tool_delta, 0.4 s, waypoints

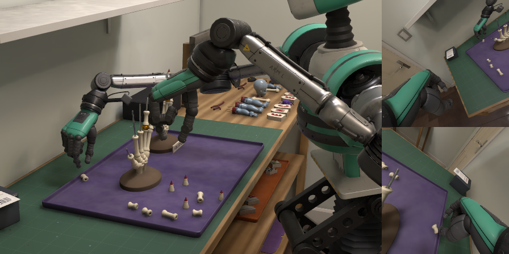R -278 578 1451, 0 100 0, -49 0 -87, 11, tips 15 29 125, 15 65 125, 7 44 74, -10 40 66, -21 39 60. L -25 340 1000, 0 100 1, 96 0 -28, 10, tips 15 -29 125, 15 -65 126, 6 -43 74, -10 -41 66, -22 -39 60. Base. Camera 644, 1 31 95, 100 -3 0

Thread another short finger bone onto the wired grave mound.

R494493520500500500500t500501499i500500500m500500500r500500500l500500499 L500500500500500500501t500500500i500500500m500500499r500501500l501500500 B500500500
